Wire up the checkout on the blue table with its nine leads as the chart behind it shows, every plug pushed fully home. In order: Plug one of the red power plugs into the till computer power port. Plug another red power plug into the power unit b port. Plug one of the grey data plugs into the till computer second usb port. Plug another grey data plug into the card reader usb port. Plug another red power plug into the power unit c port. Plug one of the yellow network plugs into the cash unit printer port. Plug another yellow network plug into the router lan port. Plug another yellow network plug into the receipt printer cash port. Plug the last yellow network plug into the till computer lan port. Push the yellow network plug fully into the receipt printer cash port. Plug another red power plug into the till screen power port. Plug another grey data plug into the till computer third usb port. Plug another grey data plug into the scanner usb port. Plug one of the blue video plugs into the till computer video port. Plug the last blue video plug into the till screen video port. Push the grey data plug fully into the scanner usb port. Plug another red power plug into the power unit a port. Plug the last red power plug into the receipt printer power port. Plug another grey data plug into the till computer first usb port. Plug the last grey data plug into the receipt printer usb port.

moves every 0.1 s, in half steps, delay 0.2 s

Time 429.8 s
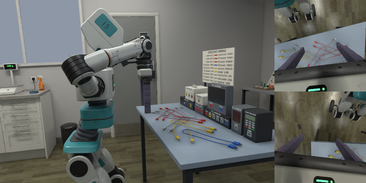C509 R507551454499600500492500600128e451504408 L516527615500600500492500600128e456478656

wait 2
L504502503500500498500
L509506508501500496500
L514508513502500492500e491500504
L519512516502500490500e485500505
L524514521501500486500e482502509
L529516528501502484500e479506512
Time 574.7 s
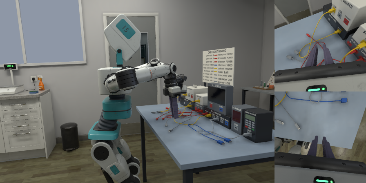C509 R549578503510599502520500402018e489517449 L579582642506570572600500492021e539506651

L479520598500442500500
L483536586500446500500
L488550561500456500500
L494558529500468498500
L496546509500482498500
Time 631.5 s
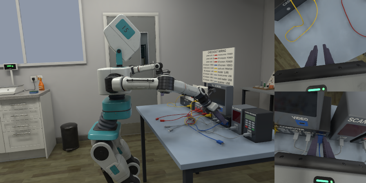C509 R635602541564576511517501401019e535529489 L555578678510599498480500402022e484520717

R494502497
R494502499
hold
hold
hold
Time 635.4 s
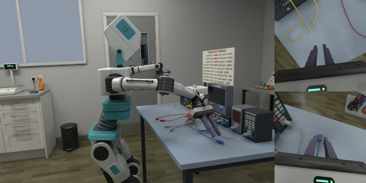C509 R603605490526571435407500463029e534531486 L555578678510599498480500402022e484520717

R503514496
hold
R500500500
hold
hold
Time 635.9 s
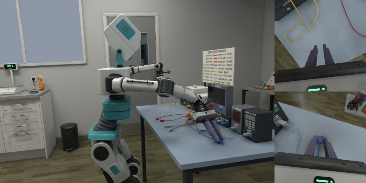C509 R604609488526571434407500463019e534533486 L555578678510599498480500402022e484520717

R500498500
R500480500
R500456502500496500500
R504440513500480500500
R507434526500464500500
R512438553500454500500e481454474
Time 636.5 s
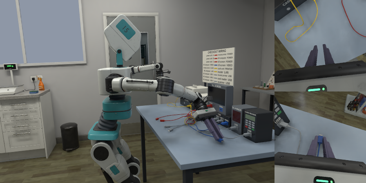C509 R604603489529571436408500460019e532529483 L555578678510599498480500402022e484520717

R514450582500448502500
R517462601498444502500
R518470607500442500500
R517478611500442500500
R515480613500444500500e503484507
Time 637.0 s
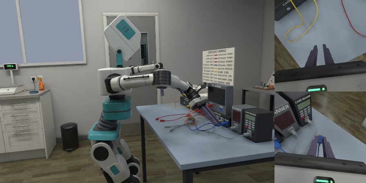C509 R607589506552571453433500426019e529521479 L555578678510599498480500402022e484520717

R515480613500444500500e503484507
R513480613500442500500e503490507
R516484607502444500500e503492507
R523484598502448500500
R541492573500456500500
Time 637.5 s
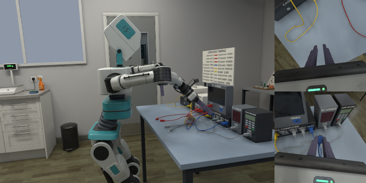C509 R611583540570571490487499401019e530517482 L555578678510599498480500402022e484520717

R554504547500468500500
R560512526502482500500
R557514513
R534508505
hold
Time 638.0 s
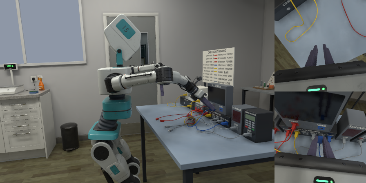C509 R624583555569571512518500402019e534519488 L555578678510599498480500402022e484520717

R501500496
hold
hold
R508500502
R514500503500500498500
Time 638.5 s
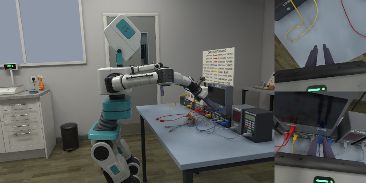C509 R627583555570571512517500402019e535520489 L555578678510599498480500402022e484520717

R514500503
R512500500
R512500502
R516500503
R520498504e507492518
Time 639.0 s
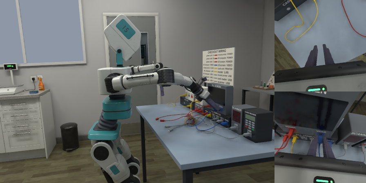C509 R630583556570570513517500402019e536520491 L555578678510599498480500402022e484520717

R526500503e507496518
R524500503
R514500501
R504500499
R494500497
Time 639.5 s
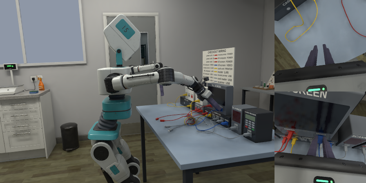C509 R632583556569571512517500402019e537520494 L555578678510599498480500402022e484520717

R492500498
hold
hold
R494498499498500502510
hold
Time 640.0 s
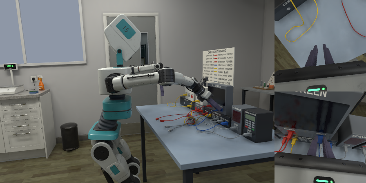C509 R632584556571570513517501402019e536520492 L555578678510599498480500402022e484520717

R494498499500500502500
hold
R496498499
R480480496
R459460490
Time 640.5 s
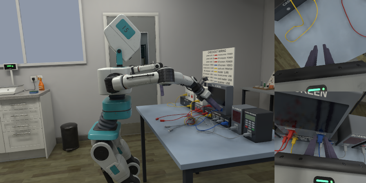C509 R631583556570570512517500402029e536520492 L555578678510599498480500402022e484520717

R440452476
R426458461500500500496
R424480442
R431506425e442500423
R454526413e441508429
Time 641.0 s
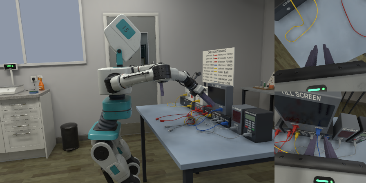C509 R617573549571570513518500402029e530514481 L555578678510599497480500402022e484520717

R481534409e444518440
R521538414e466520465
R557538426500500502500
R573540441
R568544452
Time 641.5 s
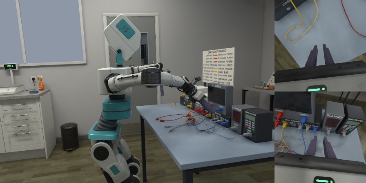C509 R613580526570570513518500402025e516517464 L555578678510599498480500402022e484520717

R547552468
R525554485500502500500
R509536494
hold
hold
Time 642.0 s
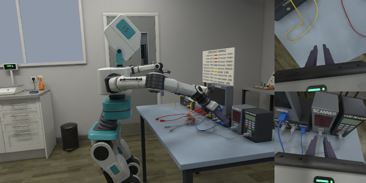C509 R626594517570571512517500401025e520524467 L555578678510599498480500402022e484520717

hold
R527508505501504494500
R555518511502506488500e532518533
R557526513502506488500
R543528510502506490500
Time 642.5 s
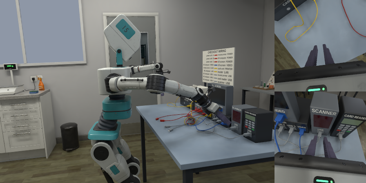C509 R630595518572568511515500401025e521526469 L555578678510599498480500402022e484520717

R526530505501504494500
R514526503
R504516501
hold
hold
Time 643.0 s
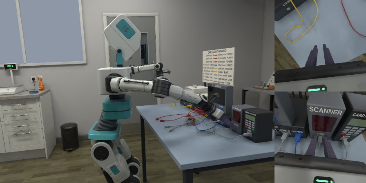C509 R638603519576564509511501401025e528532476 L555578678510599498480500402022e484520717

R500500500500500500475
hold
hold
hold
hold
R502500498498494510500
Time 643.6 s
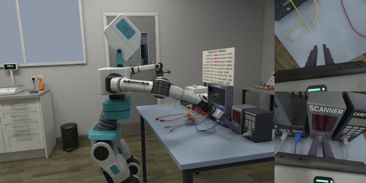C509 R638603519576564509511501401016e528532476 L555578678510599498480500402022e484520717

R505500497497488518500
R512500500498492512500
R516500501
R518500502
R514500501
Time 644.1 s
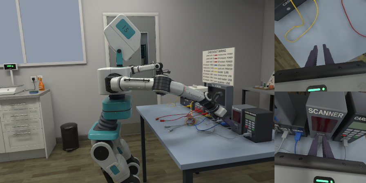C509 R639602519569571513517501402016e529528478 L555578678510599498480500402022e484520717

R506500499
R498500500e497494495
R496500499
hold
hold
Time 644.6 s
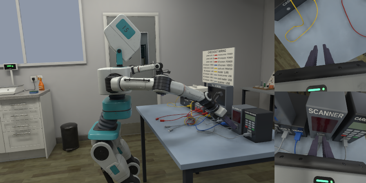C509 R639602519570570512517500401016e529528478 L555578678510599498480500402022e484520717

R498500500500500502510
hold
hold
hold
R496496499 L501500496500498500500
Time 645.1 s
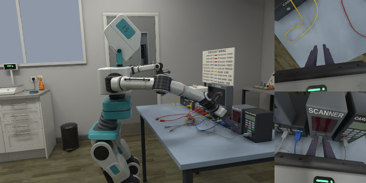C509 R638602519570571513517500401026e529528478 L555578678510599498480500402022e484520717

R478478496 L502504482498482498500
R459456492500500502500 L503506464499466494500
R435444487498500510500 L504506450500454492500
R419442486497500518500 L505508444500446492500
R405450485495500524500e453456460 L505510442502442490500
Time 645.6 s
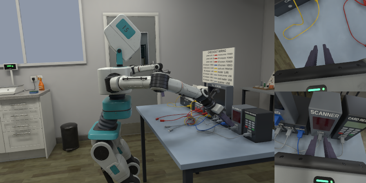C509 R630594517568573512517500401026e523522471 L556579671514599500502500400022e487519716

R397462484497498526500e448460461 L505510442502442490500
R392470481497498526500 L503510442502442490500
R390474480495498527500 L503510444504440491500e565466458
R387476482495498527500 L503510444506440491500e574462447
R387476482497500528500 L503508444505442493500e575468437
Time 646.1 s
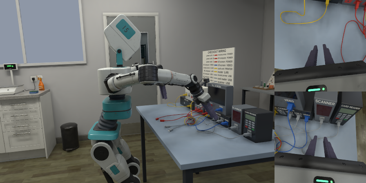C509 R602583513551586509518500402026e510513460 L557582655520597513555500416022e502512708

R388476480497500528500 L501510443505442493500e575474427
R388474480495498527500 L499510443507440493500
R387472482495498527500 L499508443509440496500
R387474482495498527500 L499508443509442496500
R392480481495500526500 L497510442509442496500
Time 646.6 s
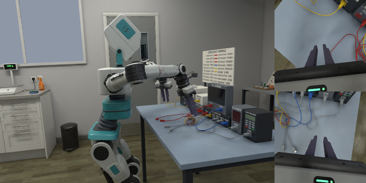C509 R575576508532595506519500402026e498512454 L558584641515595529588500453022e519506692

R400488482495500524500e464504487 L495510442509442498500e546498411
R429518488496498520500e479504492 L497508440508442500500e538502412
R460542494499498516500 L497508440508442500500e533510415
R482536497500500510500 L495510440510442502500e528520418
R494512499499500504500 L494510440510442502500e522520421
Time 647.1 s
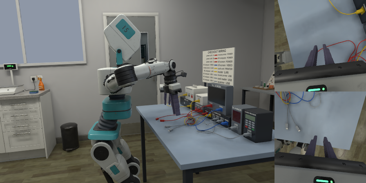C509 R550576503512599503521500402026e488514449 L557587623494591541599500513022e536506663

L494510438508444502500
L494510438507444504500
L494510438509442506500
L494510436507442505500
L495512434505444507500
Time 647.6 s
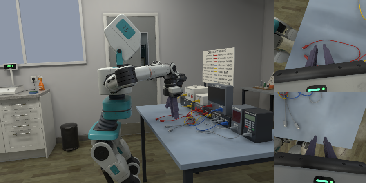C509 R549578503510599502521500402026e488514449 L556589607470587540580501559022e540512646

L497514434505444507500
L497524442505446507500e498538457
L497534455505450507500e498538469
L497542473503462507500e498538489
L498542487499474504500
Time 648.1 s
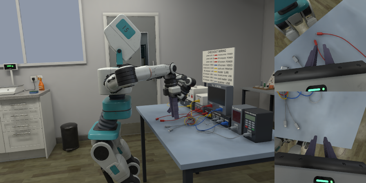C509 R549578503510599502521500402026e488514449 L555594590446581522539500592022e541523630

L501526496500486500500
R500502500 L500510500
hold
hold
L474506507
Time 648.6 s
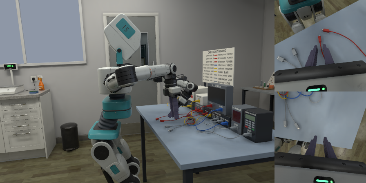C509 R549578503510599502521500402026e488514449 L554601587441580513522500598022e541530629

L446512514
Re500500502 L444518514e506488554
L455524510e501494535
L470528506500500502500
L485526503500500502478
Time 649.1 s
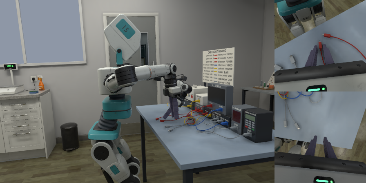C509 R549578503510599503521500402026e488514449 L543605590442580514522500597022e542528640

L494516501
hold
hold
L500500500
hold
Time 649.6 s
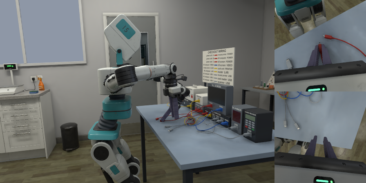C509 R549578503510599502521500402026e488514449 L541609590441580513522500597012e542530640

L502498500
L513482496
L526460493
L538440491
L544432492500504500500
L532440502500518500500
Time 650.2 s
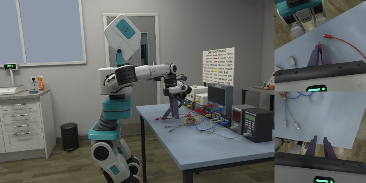C509 R549578503510599502521500402026e488514449 L545603589441580513522500597012e542528639

L517450516500536500500e491468472
L504452531500548500500e493458484
L497448544500554498500e494444499
L494454564500558498500e494436521
L490466582502560500500e488432538
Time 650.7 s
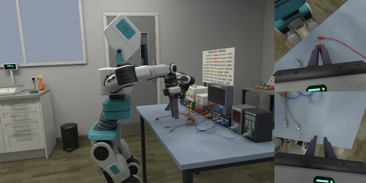C509 R549578503510599502521500402026e488514449 L551587593448580529550501587012e541520632

L486476593502558502500e485434554
L485482599500558502500e483440568
L487486599500558500500
L490486594500558500500
L500484584502558500500
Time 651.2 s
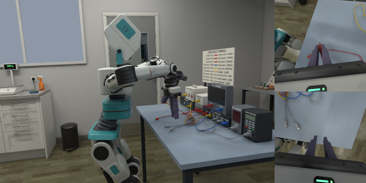C509 R549578503510599503521500402026e488514449 L547579617472580552589500546012e537502645

L512486576502558500500e475476566
L523490568502558500500e471478564
L534492558500558500500e472484562
L548498546500558500500e474494560
L560504536500558500500e477504557
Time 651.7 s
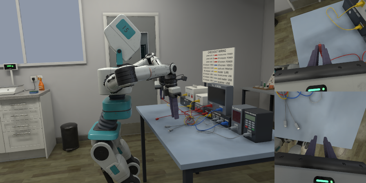C509 R549578503510599503521500402026e488514449 L550576639505580559600500492012e530494665

L574514527500558500500
L585522515500558500500
L593536502500558498500
R500500500 L600544491500560498500
L602548481500560498500
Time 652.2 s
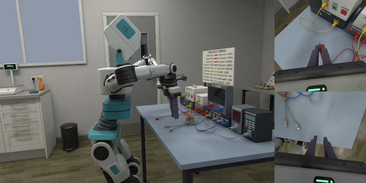C509 R549578503510599503521500402026e488514449 L569579647535580548580500441012e524496680

L601550475498558498500
L595548472498556500500
L589546475498554500500e502544521
L575540482498546498500e499550524
L559536491496534497500
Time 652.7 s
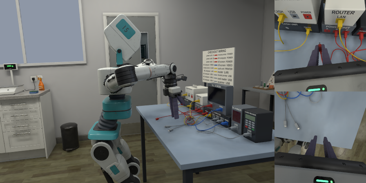C509 R549578503510599502521500402026e488514449 L596593642555580523538501407012e525506685

L551536498498518500500
L548534503
L530522502
hold
L500500500498500498500
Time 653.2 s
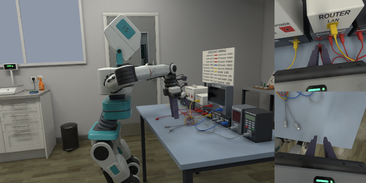C509 R549578503510599502521500402026e488514449 L611602641558580511517500402012e527515686

hold
hold
L507500504
L515498507
L515498505
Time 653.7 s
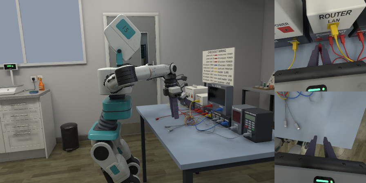C509 R549578503510599502521500402026e488514449 L612603641559580510517499402012e528516686

L514500503
L514500501
L516500501
L523502507
L529502508
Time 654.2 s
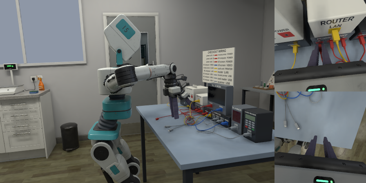C509 R549578503511599502521500402026e488514449 L616602642559580510517499402012e529517684

L527504507
L517504505
L506504503
L498502502
L496502501
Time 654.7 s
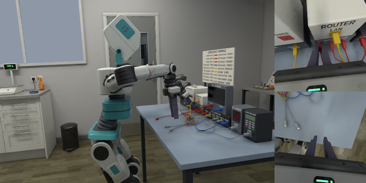C509 R549578503511599502521500402026e488514449 L617602642559580510517499402012e529517684

L496502501
hold
hold
L496502501500500502510
hold
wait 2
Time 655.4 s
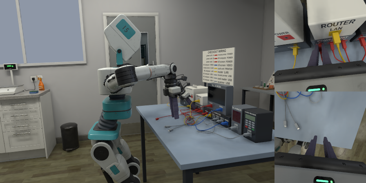C509 R549578503510599502521500402026e488514449 L617602642560580509517499401012e529517684

L490488498
L471468494
L462458495500492498500
L467466500500476498500e500474492
L473476501502462500500e514476470
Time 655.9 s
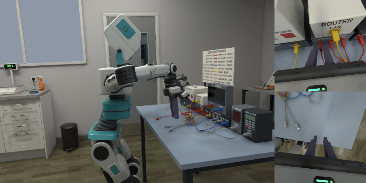C509 R549578503510599502521500402026e488514449 L614599642559580510517499401022e527515686

L471480502502452500500e523482456
L469480502500446500500
L465480501500442500500
L462484499502442500500
L460490498504442499500
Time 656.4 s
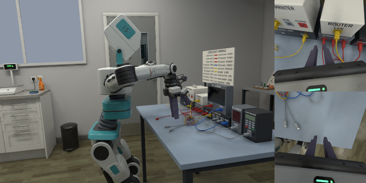C509 R549578503510599502521500402026e488514449 L605592642553579531551499414022e531510679

L460494496504442499500
L458498494502444500500e519506443
L455500491502444500500
L455500491502442500500
L455500489502442500500
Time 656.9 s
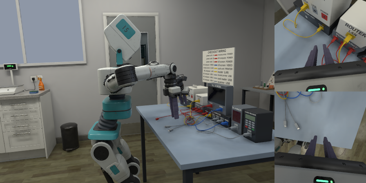C509 R549578503510599502521500402026e488514449 L594589641529578555589500454022e537511664

L455500489502444500500
L456500487502444500500e506506460
L456502487504444501500e504502458
L456500485504444501500e502506468
L454500485502442500500e503504472
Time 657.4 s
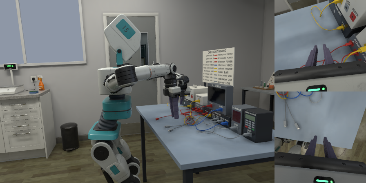C509 R549578503510599502521500402026e488514449 L580589637492577563599500513022e541515649

L456500483502442500500e502508482
L457500481502444502500e501514494
L455500481502444502500e504516503
L457498481502442502500e501514515
L459500480500442502500e502512523
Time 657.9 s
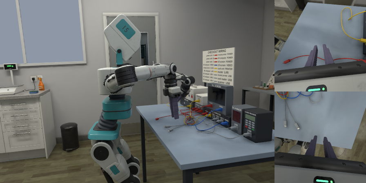C509 R549578503510599502521500402026e488514449 L569589633462575553581500558022e541517645

L460502478500444502500
L460502478502444502500
L460500478502442502500
L462502476499442504500
L464502475499442504500e486498562
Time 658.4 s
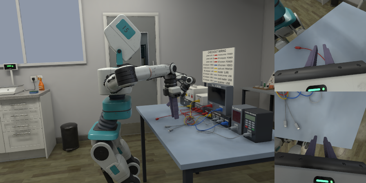C509 R549578503510599502521500402026e488514449 L558589627438574526539500592022e541520653

L464504475500442502500
L466504475500442502500
L468504475499442504500
L470508476499442504500
L472512478498442502500
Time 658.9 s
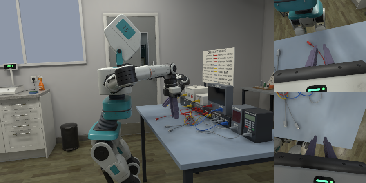C509 R549578503510599503521500402026e488514449 L547590619433573485479500598022e534520675

L476516479498442502500
L483522482500446502500
L491526486500448502500
L496530489498456502500
L499534494498470502500e477510526
